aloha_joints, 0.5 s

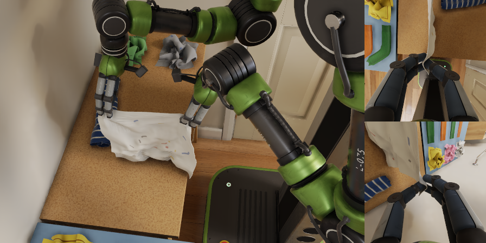R joints -24 9 104 0 -106 -61, 501 51 1007, 14 67 -73, 0 74 68, 0, tips 0 -7 145, 12 4 148, -12 1 147. L joints -46 -29 139 9 -76 126, 295 51 1006, 37 15 -92, -1 -99 -17, 0, tips 0 3 146, 12 -5 147, -12 -5 148. Torso joints 744. Base. Camera 223 535 1697, 10 -56 -82, -99 -14 -3
[-0.797, -0.499, 2.426, 0.166, -1.322, 2.201, 0.00, 0.000, 0.003, 0.146, 0.012, -0.005, 0.147, -0.012, -0.005, 0.148, -0.421, 0.154, 1.810, -0.005, -1.852, -1.056, 0.00, 0.000, -0.007, 0.145, 0.012, 0.004, 0.148, -0.012, 0.001, 0.147, 0.744, 0.000, 0.000, 0.000]

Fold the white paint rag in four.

[-0.624, -0.590, 2.395, 0.251, -1.274, 2.016, 0.00, 0.000, -0.020, 0.132, 0.012, 0.013, 0.138, -0.012, 0.015, 0.138, -0.497, 0.191, 1.664, 0.025, -1.742, -0.988, 0.00, 0.000, 0.014, 0.133, 0.012, -0.017, 0.137, -0.012, -0.016, 0.137, 0.744, 0.000, 0.000, 0.000]
